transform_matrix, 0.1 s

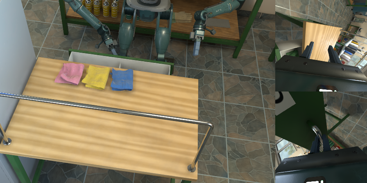R 376 -154 696, 70 56 -45, -55 1 -84, 12. L 509 300 956, 76 -1 -65, 65 -1 76, 49. Base. Camera 1800 24 2210, -61 -1 -79, -11 99 7
right matrix: 0.461 -0.549 0.697 0.376 -0.832 0.006 0.555 -0.154 -0.309 -0.836 -0.453 0.696; gripper: 0.012
left matrix: 0.015 0.652 0.758 0.509 1.000 -0.008 -0.012 0.300 -0.002 0.758 -0.652 0.956; gripper: 0.049
base: 0.000 0.000 0.000

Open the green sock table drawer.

right matrix: 0.464 -0.564 0.683 0.353 -0.826 0.004 0.564 -0.154 -0.321 -0.826 -0.464 0.693; gripper: 0.000
left matrix: 0.015 0.651 0.759 0.509 1.000 -0.009 -0.012 0.300 -0.001 0.759 -0.652 0.957
